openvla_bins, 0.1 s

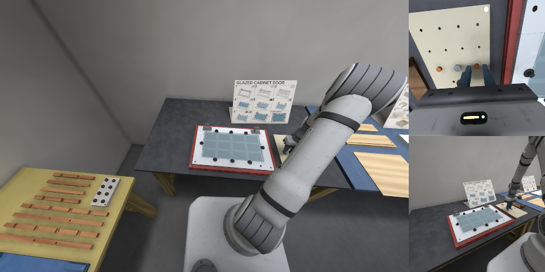R 494 93 809, -1 64 77, -100 -7 5, 26. Base. Camera 738, 0 -63 -78

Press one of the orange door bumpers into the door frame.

129 130 130 128 128 128 49 128 128 128
